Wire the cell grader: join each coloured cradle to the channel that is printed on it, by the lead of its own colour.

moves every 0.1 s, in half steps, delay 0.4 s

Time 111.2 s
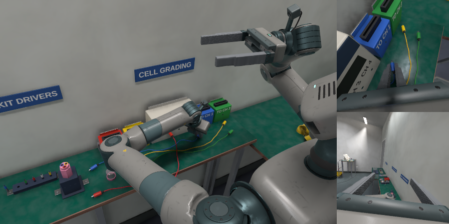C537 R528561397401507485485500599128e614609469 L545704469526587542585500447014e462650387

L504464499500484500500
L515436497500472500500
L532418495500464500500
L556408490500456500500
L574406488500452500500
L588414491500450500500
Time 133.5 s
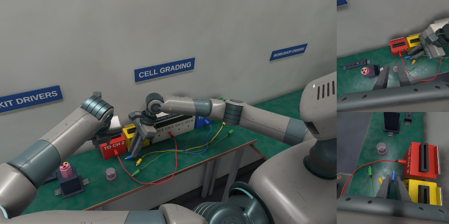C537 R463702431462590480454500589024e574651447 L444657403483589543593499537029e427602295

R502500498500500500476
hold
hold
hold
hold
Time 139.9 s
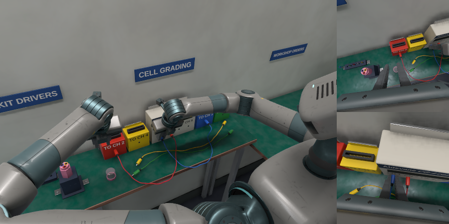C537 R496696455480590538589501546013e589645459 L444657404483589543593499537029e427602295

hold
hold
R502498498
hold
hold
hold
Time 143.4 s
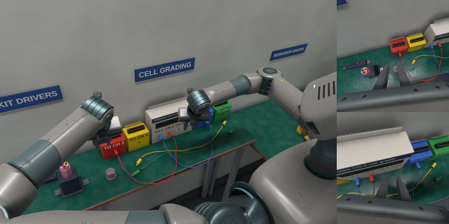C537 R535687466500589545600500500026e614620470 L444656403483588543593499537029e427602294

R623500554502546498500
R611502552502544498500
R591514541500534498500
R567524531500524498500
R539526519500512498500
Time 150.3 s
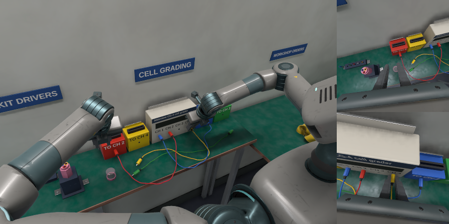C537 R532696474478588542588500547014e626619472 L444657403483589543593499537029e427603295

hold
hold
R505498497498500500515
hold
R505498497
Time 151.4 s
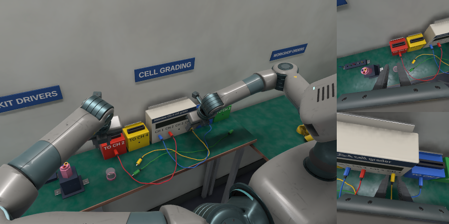C537 R533696473477588543589500546029e627619472 L444656403483588543593499537029e427603294

R537452473500516500500
R546460479500528500500
R554474487500538500500
R559486495500544498500
R562492499498548498500e498494500
R564494500498550498500e498494500
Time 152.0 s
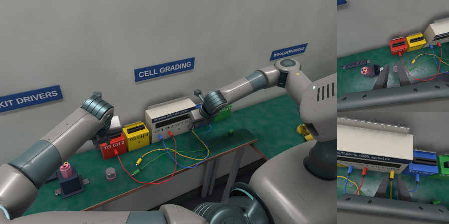C537 R537689469479588544591500542029e628614471 L444657403483588543593499537029e427603294

R564496500500552500500e500498500
R564496500500552500500e500502500
R564496500500552500500e502504500
R564496500498552500500e508506502
R564498500498552500500e508486500
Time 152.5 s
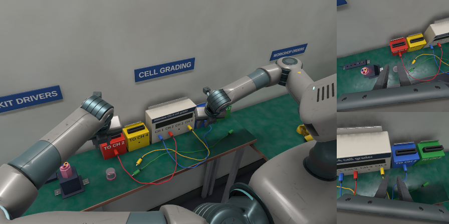C537 R548687469495588547599500511029e628612471 L444657403483589543593499537029e427603294

R564498500498552500500e509472498
R565496502500552500500e509470496
R564494500500552500500
R566496500500550500500e517482498
R563498502500550500500e517476498
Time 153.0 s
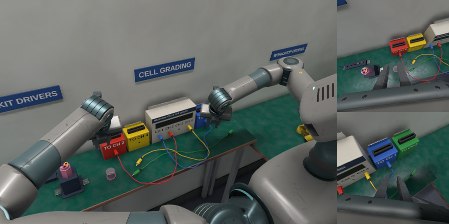C537 R561687469512588545597500474029e630611471 L444656403483589543593499537029e427603294

R559502503500546500500e519478498
R551514503498538500500
R540524505498526500500
R525526506
R516524503500506500500
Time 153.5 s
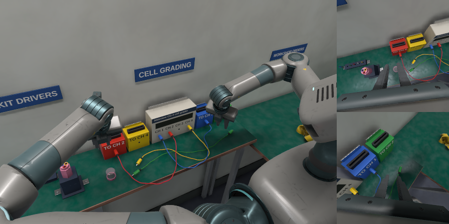C537 R574686469527588538581500442029e633606471 L444656403483588543593499537029e427603294

R508514502
hold
hold
hold
R515520514
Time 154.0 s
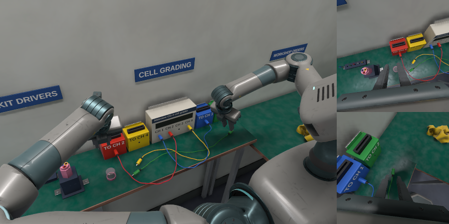C537 R580691470532589533572500430029e636608471 L445657403483589543593499537029e427603294

R527542526500502500500
R537562537
R537564537
R529554527
R519538517
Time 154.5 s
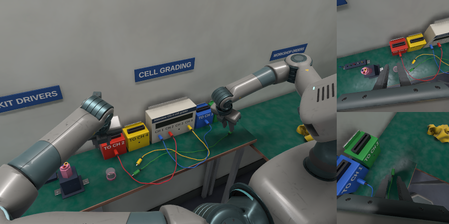C537 R581694472533589533571500430029e638610472 L444657403483588543593499537029e427603294

hold
hold
hold
R502500498500500500471
hold
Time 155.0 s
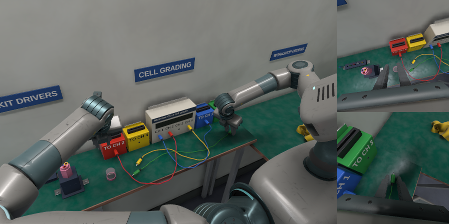C537 R586704477533589533571500429029e643617472 L445656403483589543593499537029e427603294

hold
hold
hold
hold
hold
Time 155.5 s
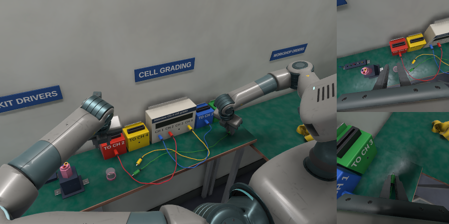C537 R586704477533588533571500429014e643617472 L444657403483589543593499537029e427603294

R502484498500494500500
R502468498500486500500e509474498
R502452502500476500500
R503446505500466502500
R503454507500460500500
R502466511500456500500
R501482513500454500500
R502492517500452500500
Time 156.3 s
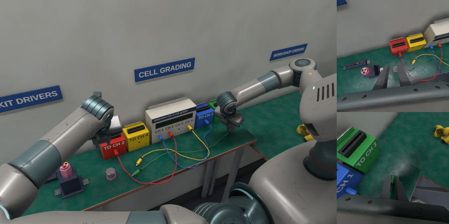C537 R586699477529589536578500438014e645612471 L444656403483589543593499537029e427603294

R503496515500450502500e551494491
R502498517502450502500e554494489
R503496515502452502500
R502498517500452500500
R502498517500452500500
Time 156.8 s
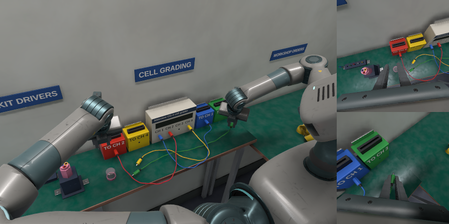C537 R586694480516589544594500467014e655609470 L444657403483589543593499537029e427603294

R502498517500452500500
R500498516500450502500
R500496516500450502500e560498481
R500496516502452500500
R500496516502454500500
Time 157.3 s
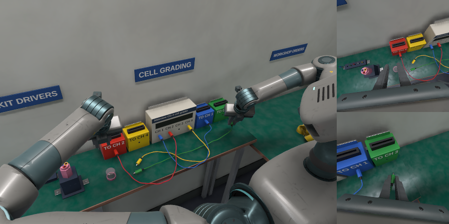C537 R586694484500589546600500501014e666609467 L445656403483588543593499537029e427603294

R500500518500458500500
R497502524500462502500
R492506527500472502500
R490508528500482500500
R488508524
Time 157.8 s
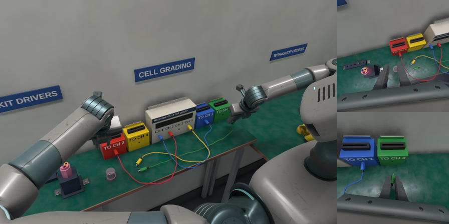C537 R586694488484588544594500534014e678609463 L445656403483589543593499537029e427603294

R492506519
hold
R499500504
hold
hold
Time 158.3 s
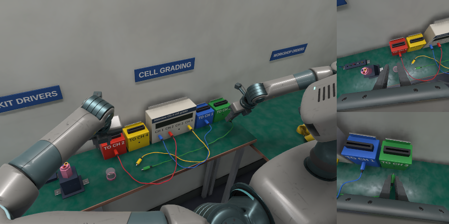C537 R584696493478589541589500546014e680611463 L445656403483589543593499537029e427603294

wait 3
R500498498
hold
hold
R494498507500498500500
R490498516e487494505
R487498522e484496507
R489498520e482496506
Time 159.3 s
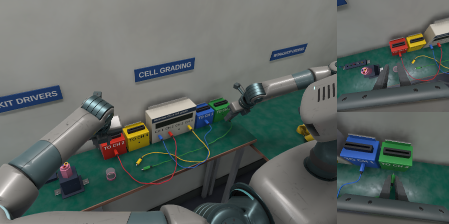C537 R584696494478589541589500546014e679611463 L445656403483589543593499537029e427603294

R492500517e487498505
R492498519502500500500e487498505
R488498524503500503500e487502505
R482498533507500504500e484504507
R484500527
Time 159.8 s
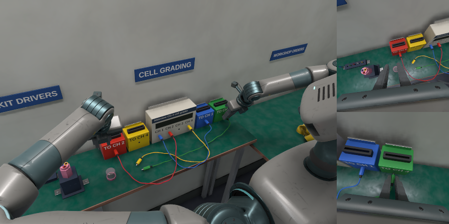C537 R581696497478589541588500547014e677610464 L445657403483589543593499537029e427603294

hold
hold
hold
R497500505503498503500
R503500495502498502500
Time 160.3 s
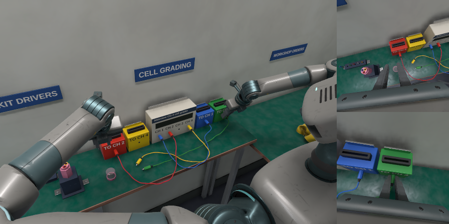C537 R580696500478588541589500546014e675610464 L445656403483588544593500537029e427603295

R504500493
hold
hold
hold
R499500494498500500515
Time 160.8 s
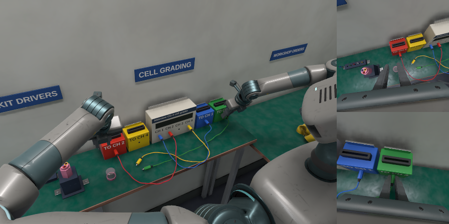C537 R580696500478588542588500547014e676610464 L444657404483589543593499537029e427603295

hold
hold
hold
R502498498
hold
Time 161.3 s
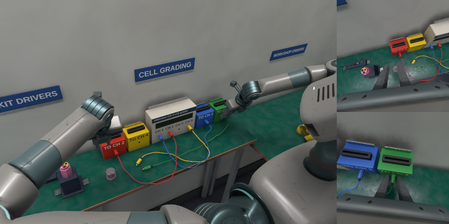C537 R580696499478588542588500547029e676610464 L445656403483588543593499537029e427603294

hold
R507484489
R507470479500498500500
R500456463500492500500
R485452447500484500500e505474495
R460460434502474500500e483474502
R435474424502464500500e465478511
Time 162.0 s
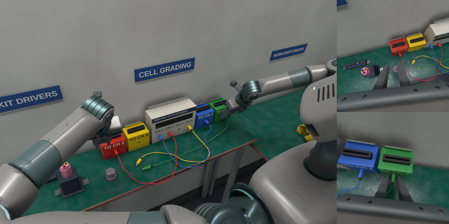C537 R581694497478588541588500547029e677609464 L445656403483589543593499537029e427603294

R416486418502456500500e447486517
R404492415500450502500e436488519
R400496414500450502500e430490519
R400496414500448502500e424492518
R401496412500448502500e420492517
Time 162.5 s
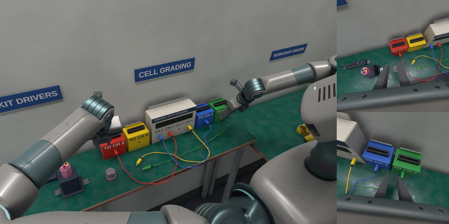C537 R572687485470588537578500563029e674605464 L445656403483589543593499537029e427603294

R401496412500448502500e416494516
R399496412500448502500e413496515
R399496412500450502500e409496512
R398496414500450502500e406496510
R400496414500450502500e403494505
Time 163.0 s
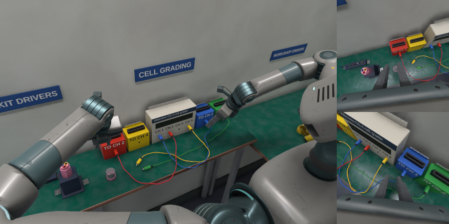C537 R551687468459588524550500586029e658602468 L445656403483588543593500537029e427603295

R400496414500448502500e400494500
R400496414500448502500e400498498
R400496414499448504500e397500493
R401494412499448504500e397506491
R403496413499450504500
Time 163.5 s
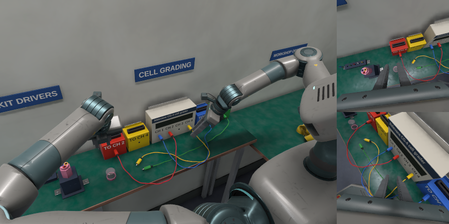C537 R530687450452588508517500599029e639601470 L444657403483589543593499537029e427603294

R402496415500450502500
R404498417500452502500
R409502422500454502500
R426512436500464502500
R445522451500474502500e432534483
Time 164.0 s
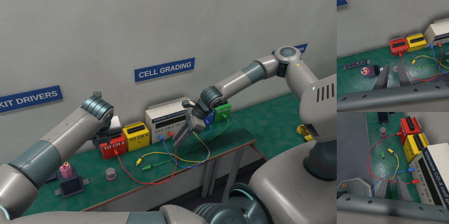C537 R509686433452587490480500598029e617602468 L444656403483589543593499537029e427603295

R470526471500486502500
R485522484
hold
R500506498
hold
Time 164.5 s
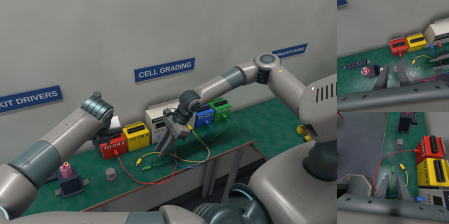C537 R493689421456587478457500590029e600608465 L444657403483589543593499537029e427603295

hold
hold
R490512492
R477526485502502500500
R464544480
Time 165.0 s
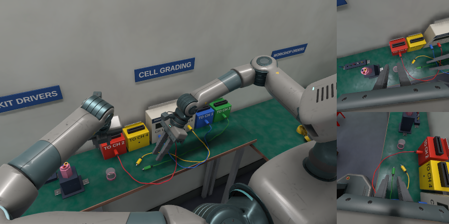C537 R492691420455587478456500590029e599609464 L444656403483588543593499537029e427603295

R458550478502504502500
R462550479
R471544483500504502500
R484532490
R493522494
hold
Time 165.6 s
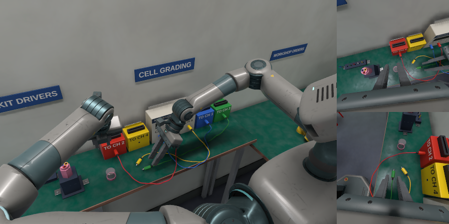C537 R486698417455587479457500590029e591615462 L444657403483589543593499537029e427603295

hold
hold
R502498498500500500471
hold
hold
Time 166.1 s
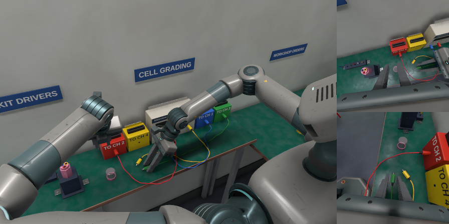C537 R483704416454586479458500591029e588618460 L444656403483589543593499537029e427603295

hold
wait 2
R502482500500506500500
R504464501500514500500
R511446507500528500500
R519438515500536500500e513436499
